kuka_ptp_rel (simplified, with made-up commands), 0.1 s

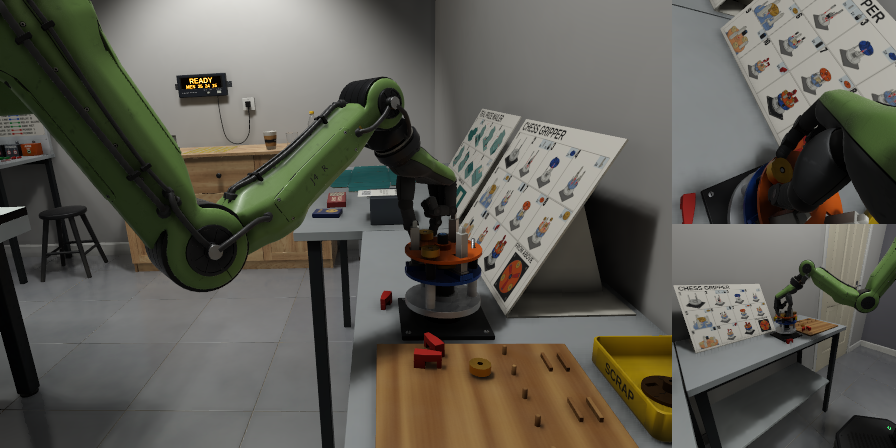R joints 20 3 103 -86 2, 573 -183 133, -1 -4 -100, 100 -4 0, 16, tips 11 26 125, 19 68 126, 7 45 75, -10 40 67. Torso joints 765. Base. Camera 53 -676 352, 56 78 -27, 80 -59 -5

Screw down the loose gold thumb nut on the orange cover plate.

GRIP(5.9)
SET_thumb({thumb_x -1.1, thumb_y 2.8, thumb_z 0.1})
SET_index({index_x 2.3, index_y -2.1, index_z 0.1})
